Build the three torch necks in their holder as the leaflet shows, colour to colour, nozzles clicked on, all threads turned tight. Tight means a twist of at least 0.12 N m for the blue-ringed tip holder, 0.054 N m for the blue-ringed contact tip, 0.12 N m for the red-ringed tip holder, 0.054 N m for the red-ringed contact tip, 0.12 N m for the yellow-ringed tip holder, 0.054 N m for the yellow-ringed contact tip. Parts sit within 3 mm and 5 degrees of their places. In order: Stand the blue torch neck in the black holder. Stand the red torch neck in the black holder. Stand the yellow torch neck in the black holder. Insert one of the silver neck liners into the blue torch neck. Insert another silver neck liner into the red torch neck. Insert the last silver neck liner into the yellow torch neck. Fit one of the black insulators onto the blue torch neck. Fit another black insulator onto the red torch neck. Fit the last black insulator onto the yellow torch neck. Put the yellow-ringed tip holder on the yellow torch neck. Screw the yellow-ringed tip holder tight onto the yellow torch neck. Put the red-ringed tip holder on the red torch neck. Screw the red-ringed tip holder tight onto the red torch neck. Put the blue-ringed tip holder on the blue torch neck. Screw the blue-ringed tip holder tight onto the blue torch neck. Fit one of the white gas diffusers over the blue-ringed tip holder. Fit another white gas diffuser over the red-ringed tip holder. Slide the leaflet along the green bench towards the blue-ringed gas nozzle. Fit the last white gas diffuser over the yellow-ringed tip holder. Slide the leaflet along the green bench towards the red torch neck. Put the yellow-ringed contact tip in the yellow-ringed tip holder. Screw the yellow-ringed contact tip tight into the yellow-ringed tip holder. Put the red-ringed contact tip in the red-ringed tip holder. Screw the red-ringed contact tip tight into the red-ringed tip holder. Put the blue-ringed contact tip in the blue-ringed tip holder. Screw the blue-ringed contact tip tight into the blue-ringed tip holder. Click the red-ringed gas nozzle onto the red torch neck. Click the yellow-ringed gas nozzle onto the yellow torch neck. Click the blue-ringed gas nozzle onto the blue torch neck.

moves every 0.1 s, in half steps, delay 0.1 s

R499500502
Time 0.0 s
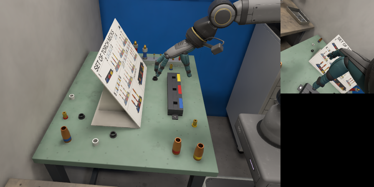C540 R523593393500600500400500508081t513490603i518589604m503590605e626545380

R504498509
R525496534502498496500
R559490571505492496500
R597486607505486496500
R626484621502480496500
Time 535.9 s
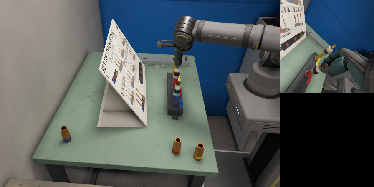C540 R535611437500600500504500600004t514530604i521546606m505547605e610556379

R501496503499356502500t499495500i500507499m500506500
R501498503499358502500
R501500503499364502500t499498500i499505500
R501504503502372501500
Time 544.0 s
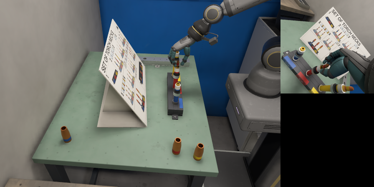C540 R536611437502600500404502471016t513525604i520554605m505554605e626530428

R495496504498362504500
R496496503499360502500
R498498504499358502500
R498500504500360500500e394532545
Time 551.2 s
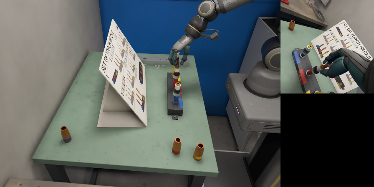C540 R535611437501600501415501447016t512525605i520553605m505554606e622530431

R496498503499360502500
R498498504499360502500e393528546
R498498504498360499500
R498498504498360499500
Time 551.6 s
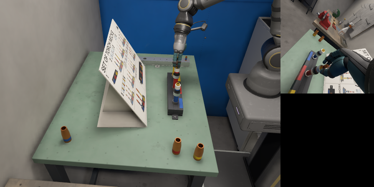C540 R535611438500600500489500401016t512525605i520553605m505554606e605534438

R498500504499360497500
R497500501500360500500
R498500499501360498500
R498498499500378500500
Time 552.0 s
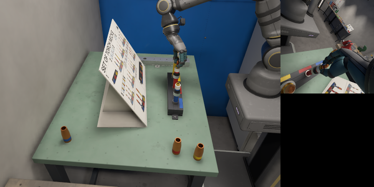C540 R535611438500600500556500417016t512525605i520553605m505554606e590541441

R498498499501420498500
hold
R499500502500488500500
hold
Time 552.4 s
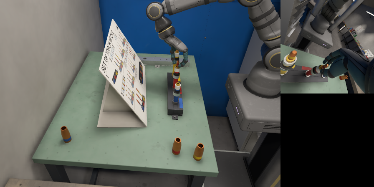C540 R535611438500600500582500442016t512525605i520553605m505554606e586544441

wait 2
Rt500502500i500499500m500498500
Rt500506500i500495500m500494500
hold
Rt500505500i500495500m500494500
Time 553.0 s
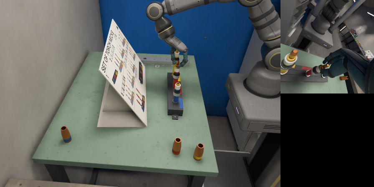C540 R534611438500600500582500442008t512529605i520550605m505549606e586544441

Rt500505500i500495500m500494500
Rt500501500i500495500m500499499
Rt500502499m500498499
Rt501507498i499498499m500496498
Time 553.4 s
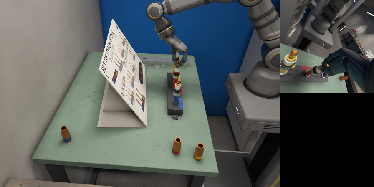C540 R534611438500600500582500442004t512530605i521546606m506547606e586544441

Rt501511497i499498499m500494498
Rt501510497i499498498
R502500501500502500500i499497498
R502500501500536500500i499496498
R502500501500580500500
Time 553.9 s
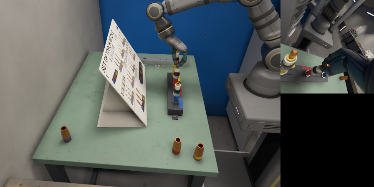C540 R535611437500600500580500440002t513532605i520547605m506547606e586543441

R501500503500618500500
R501500503500634500500t501510497m499494497
R501498503500640500500t501511496i499495499m499493497
R502498501500640500500
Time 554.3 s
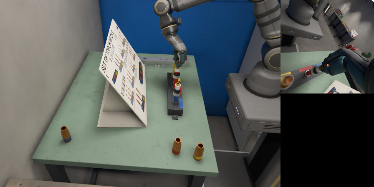C540 R535611438500600500532500405002t512532605i520547605m506547606e596538441

R502498501500640500500
R502500501497640501500i498495498
R502500501499642502500t502511496
R502500501499642502500
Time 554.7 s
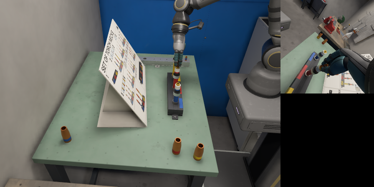C540 R535611438500600500446500416001t512532604i520546605m506546606e612531435

R502500501500642500500
R502500501499640502500
R500498500499632502500
R498498499501622503500
